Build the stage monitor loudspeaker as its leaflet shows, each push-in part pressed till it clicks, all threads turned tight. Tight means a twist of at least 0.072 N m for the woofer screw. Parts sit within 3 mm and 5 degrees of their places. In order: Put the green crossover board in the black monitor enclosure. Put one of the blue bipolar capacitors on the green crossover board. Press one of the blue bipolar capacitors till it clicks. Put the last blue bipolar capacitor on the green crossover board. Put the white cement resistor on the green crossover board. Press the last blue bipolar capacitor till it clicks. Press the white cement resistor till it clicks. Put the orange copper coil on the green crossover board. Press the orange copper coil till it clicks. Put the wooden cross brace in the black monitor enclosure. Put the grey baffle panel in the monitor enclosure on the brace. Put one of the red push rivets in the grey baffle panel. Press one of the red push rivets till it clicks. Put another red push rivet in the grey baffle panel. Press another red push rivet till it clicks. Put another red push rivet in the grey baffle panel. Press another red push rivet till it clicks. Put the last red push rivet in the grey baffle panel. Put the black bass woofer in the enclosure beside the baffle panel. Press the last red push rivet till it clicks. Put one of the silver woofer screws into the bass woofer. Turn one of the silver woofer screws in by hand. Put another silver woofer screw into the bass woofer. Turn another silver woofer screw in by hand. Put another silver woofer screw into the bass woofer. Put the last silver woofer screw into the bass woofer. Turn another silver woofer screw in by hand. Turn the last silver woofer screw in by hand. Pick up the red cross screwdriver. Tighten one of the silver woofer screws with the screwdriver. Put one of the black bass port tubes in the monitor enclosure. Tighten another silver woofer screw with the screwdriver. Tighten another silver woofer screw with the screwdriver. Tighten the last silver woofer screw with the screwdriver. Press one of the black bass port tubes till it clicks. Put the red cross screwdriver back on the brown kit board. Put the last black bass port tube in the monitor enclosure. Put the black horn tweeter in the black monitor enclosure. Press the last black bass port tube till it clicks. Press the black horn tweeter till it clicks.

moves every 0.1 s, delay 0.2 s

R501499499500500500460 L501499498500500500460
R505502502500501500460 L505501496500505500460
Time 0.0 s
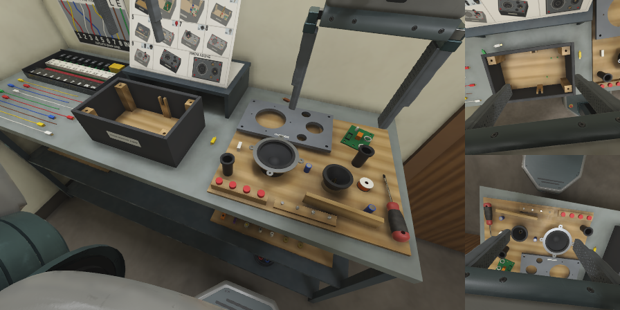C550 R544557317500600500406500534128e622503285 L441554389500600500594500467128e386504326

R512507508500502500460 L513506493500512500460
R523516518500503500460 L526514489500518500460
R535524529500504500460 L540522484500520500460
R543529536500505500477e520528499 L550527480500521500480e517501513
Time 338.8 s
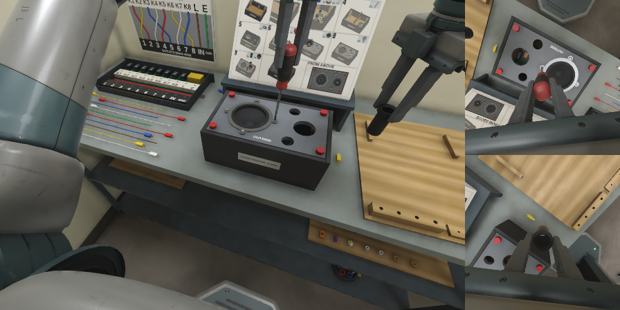C550 R587576342500600500519500402040e633499271 L531558362500600500402500482028e450513353

L499501500500568500500e505515505
L499501500500564500500
L499501500500545500500
hold
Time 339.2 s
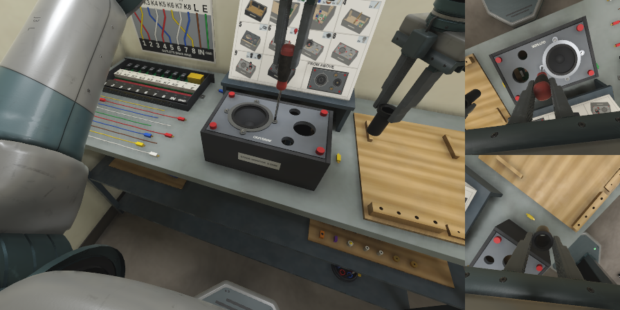C550 R587576342500600500519500402040e633499271 L531558363500600500420500560028e451518355

L499501499500507500500
hold
hold
L499498499e501496499
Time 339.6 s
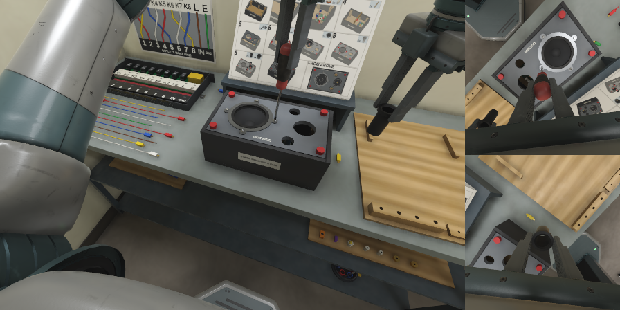C550 R587576342500600500519500402040e633499271 L531558363500600500440500580028e451520356

L499495499500497500500e499490497
L499494499500477500500e498485495
L499495498500455500500e498486495
L499497498500439500500e497487495
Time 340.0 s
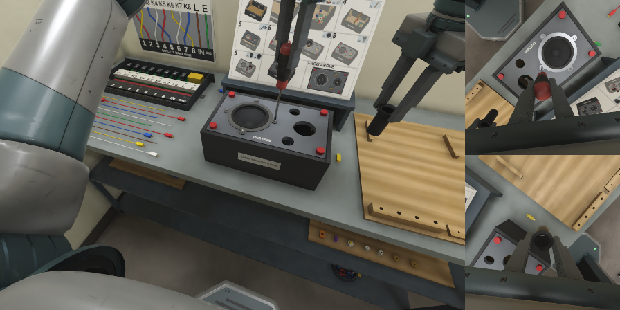C550 R587576342500600500519500402040e633499271 L531558362500600500439500579028e451519355

L499498498500434500500
L499498499500433500500
L499499499500433500500e498487495
L500499499500432500500
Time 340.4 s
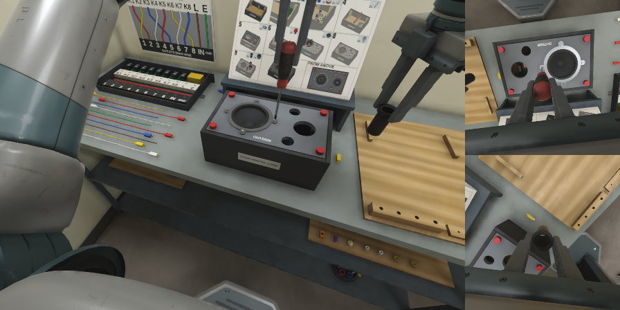C550 R587576342500600500520500402040e633499271 L531557362500600500402500520028e450513353

L500499498500432500500
L500499498501432500500e499485493
L500498498500433500500
L500498499500433500500e500483491
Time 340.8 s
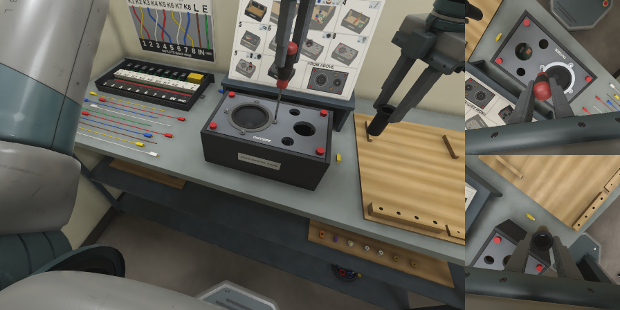C550 R587576342500600500519500402040e633499271 L531557362500600500419500441028e449509351

L500499499500432500500
L500499500500432500500e501483490
L500499499500432500500
L500498499500432500500e502482490
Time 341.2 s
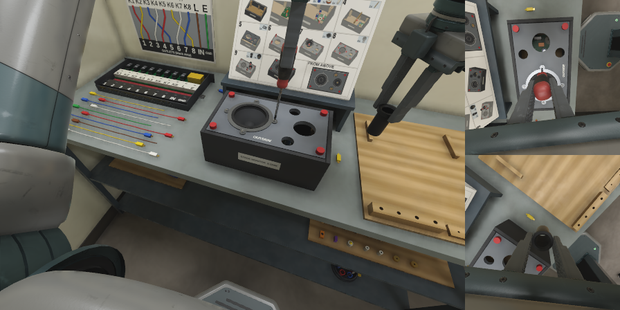C550 R587576342500600500519500402040e633499271 L531557362500600500488500401028e448502348

L499498499500432500500
L499499499500433500500e503481488
L499499500500433500500
L499499500500433500500
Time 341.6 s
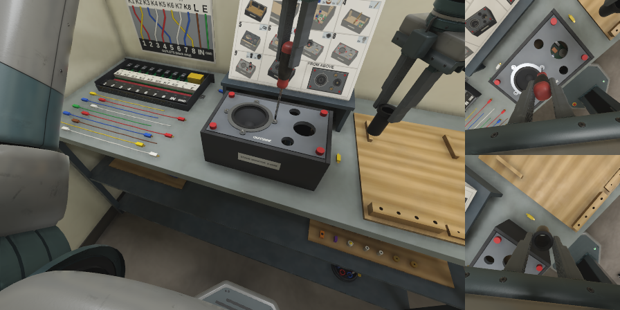C550 R587576342500600500519500402040e633499271 L531557362500600500565500424028e448496344

L499498500500432500500e506482487
L499499500500432500500
L499498500501432500500e508479483
L499499499501432500500
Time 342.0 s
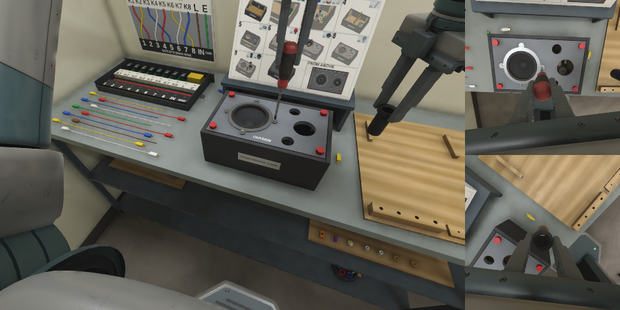C550 R587576342500600500519500402040e633499271 L531557363500600499600500496028e449489340

L499499499501436500500e509481483
L498501499500455500500
L499503499e503500500
L499504499
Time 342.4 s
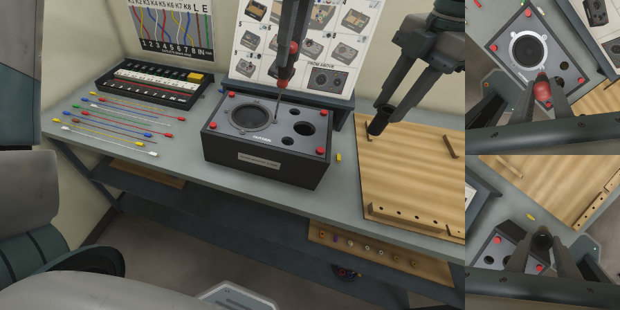C550 R587576342500600500520500402040e633499271 L531557363500600500572500569028e451482334

L499504500
hold
L499503499
L499503499500500500500
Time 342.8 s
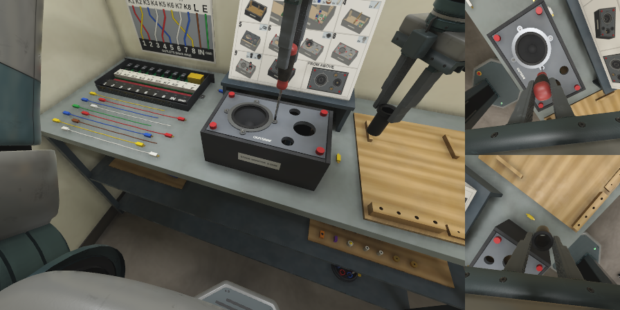C550 R587576343500600500519500402040e633499271 L531558363500600500564500577028e452481333

hold
hold
L499502499500523500500
L499502499500546500500
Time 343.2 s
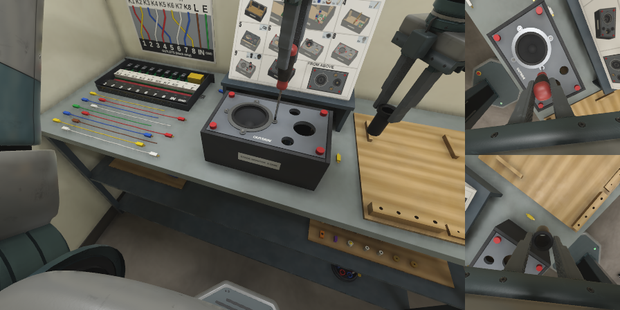C550 R587576343500600500519500402040e633499271 L531558363500600500563500577028e452481333

L499502499500563500500e495523519
L499502499499567500500
L499502499499568500500e497523518
L499502499500568500500
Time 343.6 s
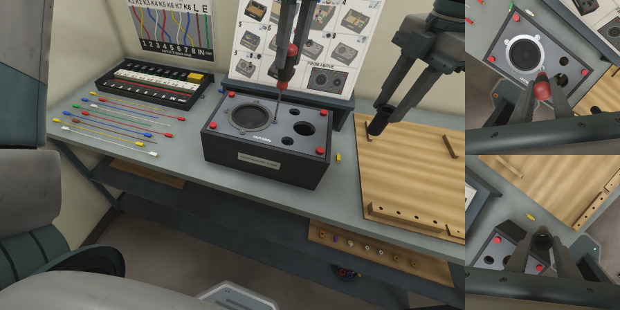C550 R587576343500600500519500402040e633499271 L531558363500600500594500535028e450486337

L499502499500568500500e498523516
L499502499500568500500
L498502499500569500500e500523514
L498502499500569500500
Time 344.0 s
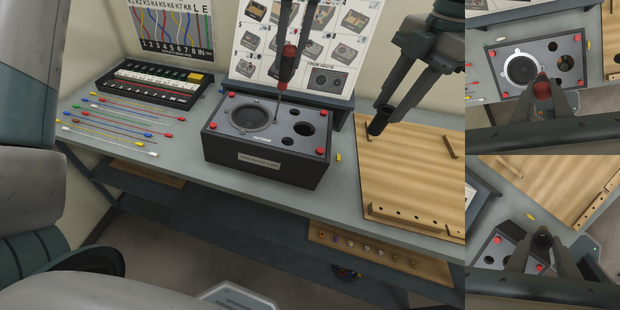C550 R587576343500600500519500402040e633499271 L531558363500600500590500456028e449493342

L498502499500568500500e501521512
L498502499500568500500
L498502499500568500500e502520511
L498502499500568500500
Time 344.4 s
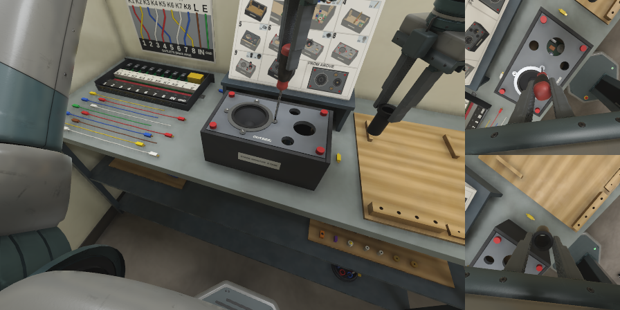C550 R587576343500600500519500402040e633499271 L531558362500600500529500404028e448499347

L498501500500568500500e503519510
L498501500500568500500
L498501500500568500500e503519509
L498501500500568500500
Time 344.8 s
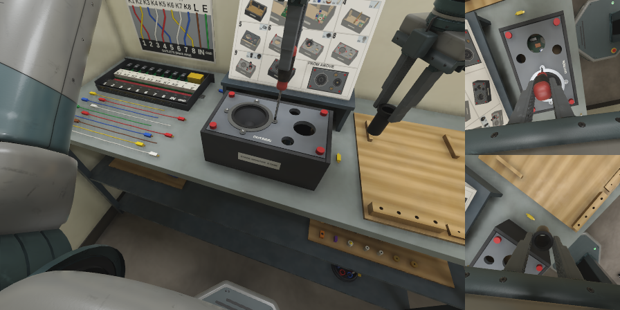C550 R587576343500600500520500402040e633499271 L531558362500600500450500414028e448506350

L499501500500569500500e504517507
L499501500500569500500
L499501500500569500500
L499501500500565500500e504516506
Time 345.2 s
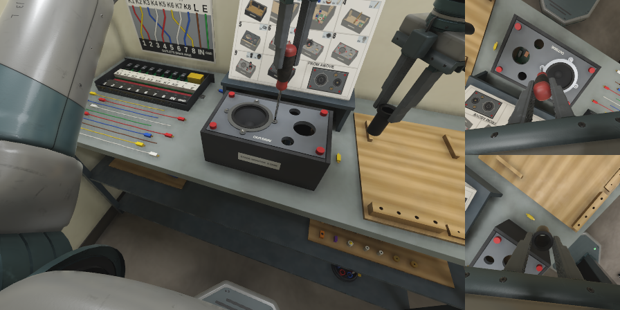C550 R587576342500600500519500402040e633499271 L531558362500600500403500477028e449511352

L499501500500546500500
L499501500500525500500
hold
L499501499
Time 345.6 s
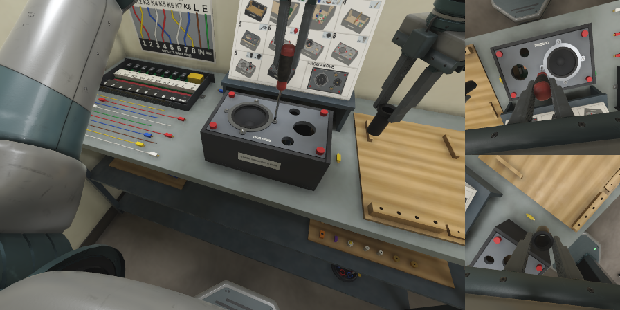C550 R587576342500600500519500402040e633499271 L531558362500600500409500542028e450516354

hold
L499501499500502500500
L499501499500497500500e499495498
L499500499500492500500e497487495
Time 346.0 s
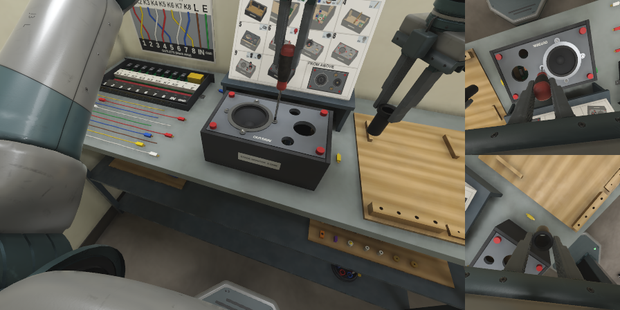C550 R587576342500600500519500402040e633499271 L531558362500600500411500545028e450516354

L499496499500492500500e497483493
L499492499e499485494
Le501490496
L499494499
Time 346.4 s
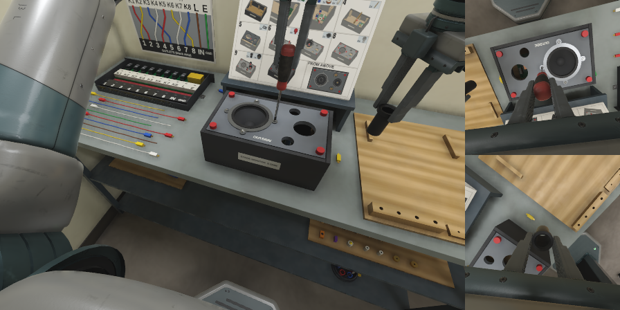C550 R587576342500600500519500402040e633499271 L531558362500600500408500538028e449512353

hold
hold
hold
L497490500500491499500
L492482502500483499500
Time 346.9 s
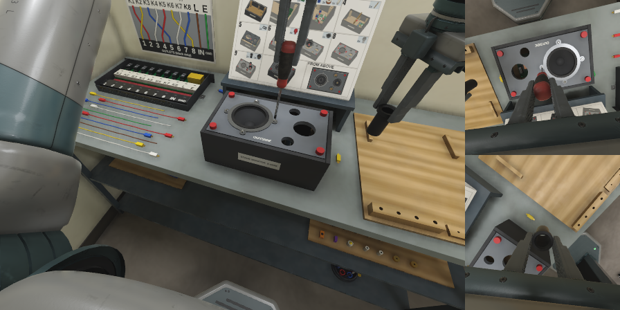C550 R587576342500600500519500402040e633499271 L531557362500600500408500538028e449509351

L475480508500477500500
L457487513500477500500e464488493
L442493518500476500500e450487490
L437497520500476500500e446492490
